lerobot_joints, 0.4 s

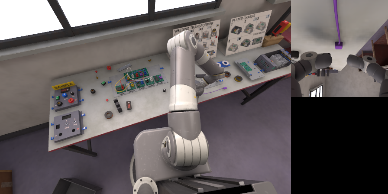R joints 5 70 -48 100 -82 -111 -61, 419 -170 34, -17 68 -71, -98 -20 4, 25, tips 0 -25 158, 30 125 157, 0 23 160, -30 125 157. Torso joints 800. Base. Camera 6 148 852, 49 -7 -87, -13 -99 0
{"j1.pos": 5.2, "j2.pos": 70.3, "j3.pos": -47.6, "j4.pos": 99.8, "j5.pos": -81.9, "j6.pos": -110.5, "j7.pos": -61.1, "grip.pos": 16, "thumb_x.pos": 0.0, "thumb_y.pos": -25.1, "thumb_z.pos": 158.1, "index_x.pos": 30.3, "index_y.pos": 124.6, "index_z.pos": 157.0, "middle_x.pos": 0.0, "middle_y.pos": 23.0, "middle_z.pos": 160.4, "ring_x.pos": -30.3, "ring_y.pos": 124.9, "ring_z.pos": 156.8, "t1.pos": 799.7, "forward.pos": 0.0, "left.pos": 0.0, "turn_left.pos": 0.0}

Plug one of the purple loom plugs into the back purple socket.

{"j1.pos": 4.8, "j2.pos": 71.8, "j3.pos": -46.9, "j4.pos": 100.4, "j5.pos": -80.9, "j6.pos": -108.7, "j7.pos": -63.4, "grip.pos": 7, "thumb_x.pos": 0.0, "thumb_y.pos": -18.5, "thumb_z.pos": 154.8, "index_x.pos": 30.3, "index_y.pos": 122.4, "index_z.pos": 159.3, "middle_x.pos": 0.0, "middle_y.pos": 12.1, "middle_z.pos": 155.8, "ring_x.pos": -30.3, "ring_y.pos": 122.0, "ring_z.pos": 158.6, "t1.pos": 799.7, "forward.pos": 0.0, "left.pos": 0.0, "turn_left.pos": 0.0}
